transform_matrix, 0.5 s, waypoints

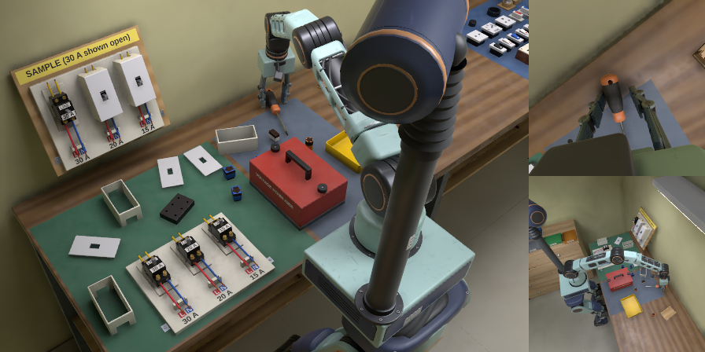R 687 -237 824, 11 -5 -99, -33 -94 1, 56. Base. Camera -400 664 1920, 55 -44 -71, -62 -79 1
matrix: 0.936 -0.335 0.108 0.687 -0.332 -0.942 -0.048 -0.237 0.118 0.009 -0.993 0.824; gripper: 0.056
base: 0.000 0.000 0.000

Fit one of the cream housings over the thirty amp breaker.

matrix: 0.936 -0.335 0.110 0.687 -0.331 -0.942 -0.049 -0.237 0.120 0.009 -0.993 0.831
